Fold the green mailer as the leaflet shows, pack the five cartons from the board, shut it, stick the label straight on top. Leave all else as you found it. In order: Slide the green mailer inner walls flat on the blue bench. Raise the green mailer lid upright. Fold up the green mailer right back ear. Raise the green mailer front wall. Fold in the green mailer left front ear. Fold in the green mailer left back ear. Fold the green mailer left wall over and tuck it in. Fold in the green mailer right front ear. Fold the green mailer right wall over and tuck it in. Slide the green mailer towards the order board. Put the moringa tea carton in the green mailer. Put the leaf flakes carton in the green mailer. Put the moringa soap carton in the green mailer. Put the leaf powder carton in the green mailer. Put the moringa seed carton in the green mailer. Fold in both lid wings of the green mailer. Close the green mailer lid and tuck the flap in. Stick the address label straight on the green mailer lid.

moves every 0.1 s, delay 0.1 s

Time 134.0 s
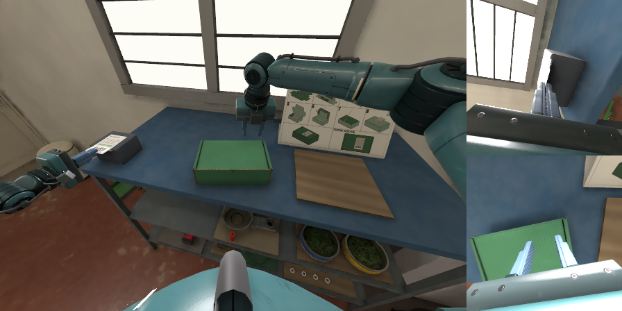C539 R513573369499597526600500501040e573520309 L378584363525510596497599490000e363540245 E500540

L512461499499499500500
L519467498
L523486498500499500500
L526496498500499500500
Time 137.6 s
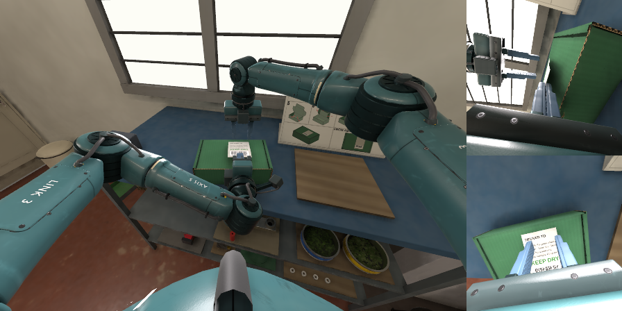C539 R503579370500600506600500500040e555526312 L504579349500512599500599488000e434550312 E500540

R501517501500500500500e499505502
R501515501
R500510500
hold
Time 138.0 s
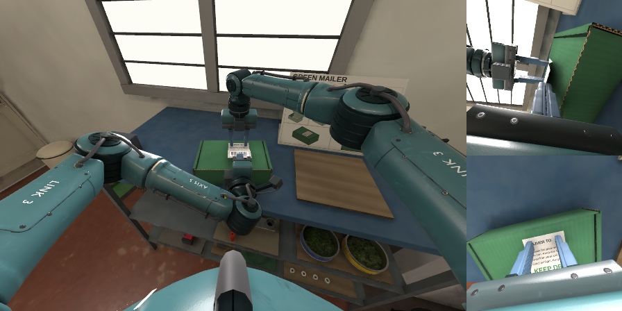C539 R502586370500600503600500499039e553530313 L504580349500512599500599488000e434550312 E500540

hold
L500500500500500500514
hold
hold
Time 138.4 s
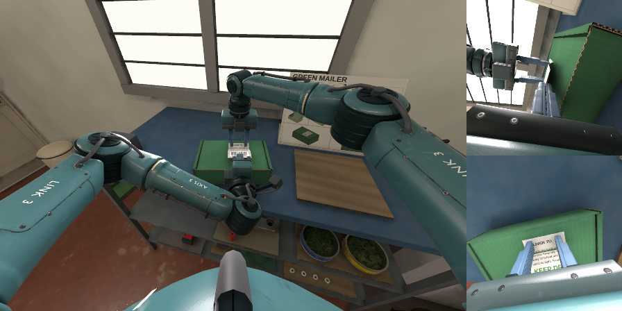C539 R502586370499600504600501499040e553530313 L504580349500512599500599488000e434550312 E500540

L500501500
hold
hold
L500499497
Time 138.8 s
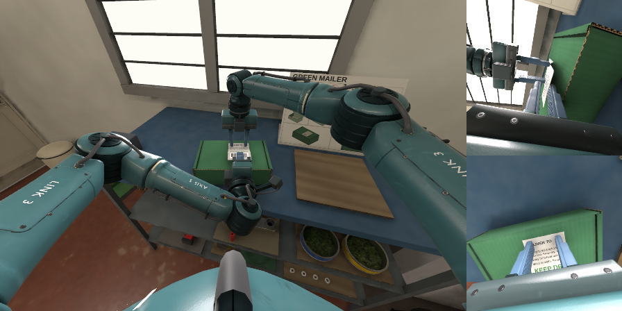C539 R502586371499600504600501499040e553530313 L504580349500512599500599488014e434550312 E500540

L500498489
R500501496 L500498483
R500493490 L500498482
R500494486 L490496487498498500500e496498500
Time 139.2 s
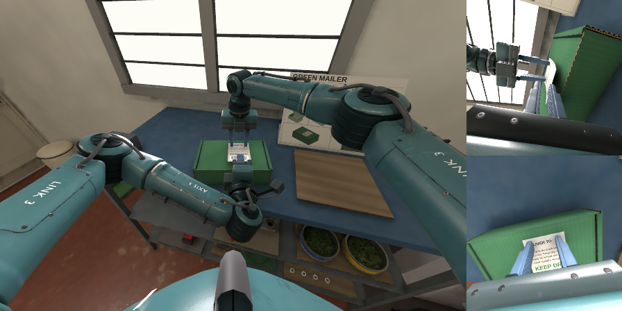C539 R502586370499600504600501499040e554529313 L504580345500512599500599488014e435551312 E500540

R500505488 L473492493494496499500e479491499
R500512493 L460489498492494499500
L456489500491493499500
R500501494 L457490500490493499500
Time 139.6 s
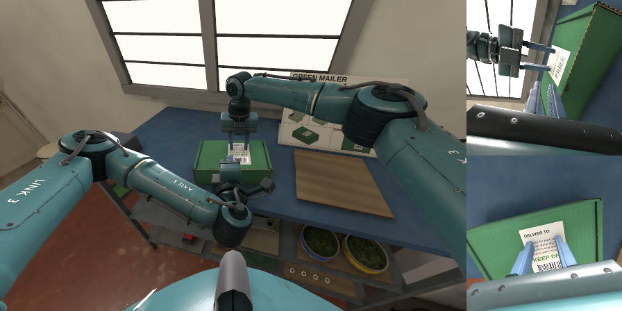C539 R502586365499600505600501499040e558528313 L493576341496520598502598480014e427548312 E500540

R500494488 L457489500490493499500
R500495486 L457489499491492499500e463489487
R500505488 L457489499491492499500e463488484
R500512492 L458489499490493498500e463487481
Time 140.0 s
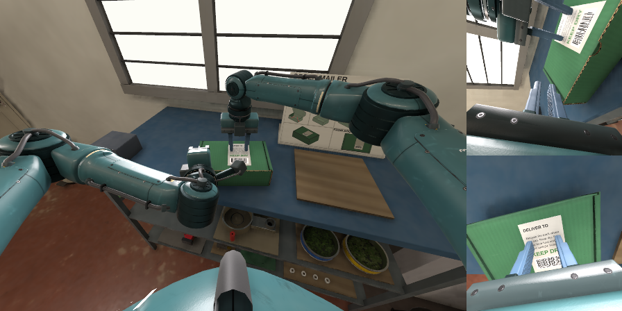C539 R502585361500600504600500499040e561527312 L474572341486534593506594467014e409545307 E500540

Re502501499 L458490499490493498500
R500502494 L468492499493495499500
R500494488 L485495500497497500500
R500495486
